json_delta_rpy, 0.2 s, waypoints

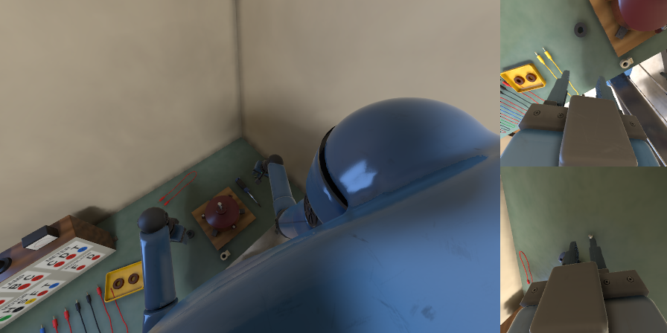R 504 -424 57, 45 8 -89, -73 -54 -42, 24. L 397 63 196, 0 1 -100, -72 -70 0, 52. Base. Camera 86 -45 951, 44 -35 -83, -62 -78 0

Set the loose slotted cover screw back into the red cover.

{"right": {"position": {"x": -0.9, "y": -0.2, "z": -2.9}, "rotation": {"roll": 11.8, "pitch": -1.4, "yaw": -19.2}}, "left": {"position": {"x": -0.1, "y": 0.0, "z": 0.1}}, "base": {"forward": 0.1, "left": -0.2, "turn_left": 0.0}}
